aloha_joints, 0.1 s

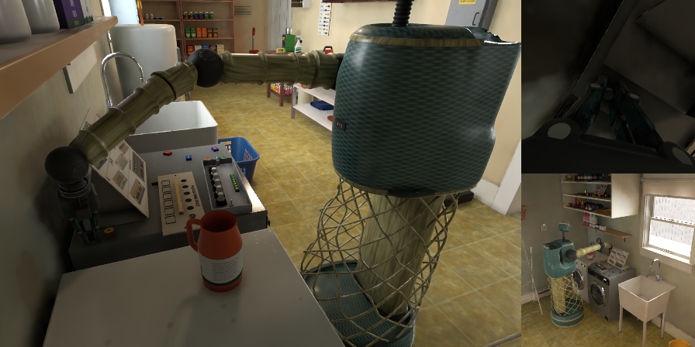R joints 97 0 53 48 110 74 -63, 970 35 28, 6 -20 -98, -95 -30 0, 16. Torso joints 669. Base. Camera 718 813 573, -26 -84 -47, -96 29 1
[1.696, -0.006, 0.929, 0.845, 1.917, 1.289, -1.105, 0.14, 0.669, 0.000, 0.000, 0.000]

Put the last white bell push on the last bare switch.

[1.702, -0.004, 0.931, 0.849, 1.918, 1.293, -1.105, 0.00, 0.669, 0.000, 0.000, 0.000]
